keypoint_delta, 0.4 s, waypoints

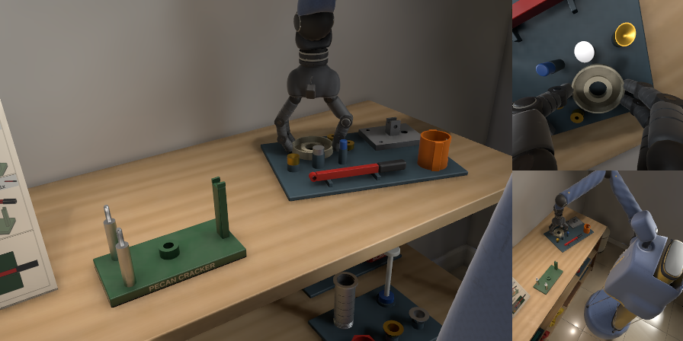R 108 442 982, 0 100 0, -97 0 23, 83, tips 0 -53 176, 15 52 178, -15 52 178. Camera 481, -2 46 89, 100 4 0

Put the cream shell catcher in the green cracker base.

R496433495486501505514501494t500516499i500486499m500487499
